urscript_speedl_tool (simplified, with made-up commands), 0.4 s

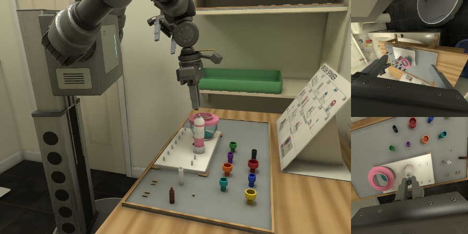R 59 250 794, 13 99 -5, -31 0 -95, 12. L -47 109 1209, -7 80 -59, 53 53 66, 110. Base. Camera 440, -1 35 94, 100 2 0

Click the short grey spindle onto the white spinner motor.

right: speedl(in_tool([0.013, -0.006, 0.023, 0.00, 0.00, 0.00]), a=5)
right: rq_move(240)
left: speedl(in_tool([0.000, 0.000, 0.000, 0.00, 0.00, 0.00]), a=5)
left: rq_move(0)
set_base([0.000, 0.000, 0.000])
